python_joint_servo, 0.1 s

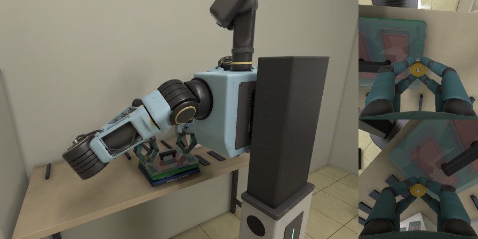R joints 108 12 -117 116 -83 62 -127, 326 5 884, 0 0 -100, 71 71 0, 0, tips 19 -8 129, 19 8 130, -19 12 130, -19 -10 130. L joints 33 54 -43 132 -115 106 147, 352 202 884, 0 0 -100, 7 100 0, 9, tips 19 12 130, 19 -13 131, -19 -9 130, -19 7 130. Torso joints 681. Base. Camera -348 529 1267, 78 -56 -27, -59 -81 -1
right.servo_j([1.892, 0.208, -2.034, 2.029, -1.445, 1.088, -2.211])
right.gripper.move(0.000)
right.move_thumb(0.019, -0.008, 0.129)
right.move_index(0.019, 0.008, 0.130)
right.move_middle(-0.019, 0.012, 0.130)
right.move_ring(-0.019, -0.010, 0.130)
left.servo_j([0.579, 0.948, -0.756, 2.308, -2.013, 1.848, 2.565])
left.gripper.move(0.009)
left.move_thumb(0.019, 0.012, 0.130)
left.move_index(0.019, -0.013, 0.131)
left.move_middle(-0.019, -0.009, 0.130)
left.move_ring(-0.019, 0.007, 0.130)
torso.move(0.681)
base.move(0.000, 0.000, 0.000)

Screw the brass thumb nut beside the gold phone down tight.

right.servo_j([1.924, 0.194, -2.057, 2.029, -1.415, 1.061, -1.643])
right.move_thumb(0.019, -0.005, 0.127)
right.move_index(0.019, 0.000, 0.126)
right.move_middle(-0.019, 0.002, 0.126)
right.move_ring(-0.019, -0.002, 0.126)
left.servo_j([0.651, 0.995, -0.836, 2.308, -1.973, 1.794, 1.992])
left.gripper.move(0.000)
left.move_thumb(0.019, 0.007, 0.128)
left.move_index(0.019, 0.001, 0.125)
left.move_middle(-0.019, -0.001, 0.127)
left.move_ring(-0.019, 0.000, 0.127)
